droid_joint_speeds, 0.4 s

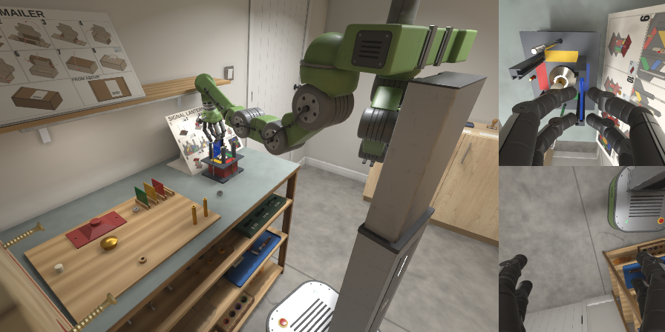R joints 73 -55 88 80 119 149 -43, 164 -463 89, 0 0 -100, 0 100 0, 126, tips 18 -74 147, 18 74 147, -18 74 147, -18 -74 147. L joints -3 44 31 36 134 142 -35, 671 129 174, 1 -16 -99, 97 24 -3, 12, tips 19 14 147, 18 -14 147, -18 -13 147, -18 14 147. Torso joints 747. Base. Camera -272 745 635, 66 -58 -48, -65 -76 3

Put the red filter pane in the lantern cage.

[0.00, 0.00, 0.00, 0.00, 0.00, 0.00, 0.00, 0.00, 0.000, 0.000, 0.000, 0.000, 0.000, 0.000, 0.000, 0.000, 0.000, 0.000, 0.000, 0.000, 0.00, 0.21, 0.32, -0.35, -0.32, 0.40, -0.30, 0.90, 0.000, 0.000, 0.000, 0.000, 0.000, 0.000, 0.000, 0.000, 0.000, 0.000, 0.000, 0.000, 0.000, 0.000, 0.000, 0.000]
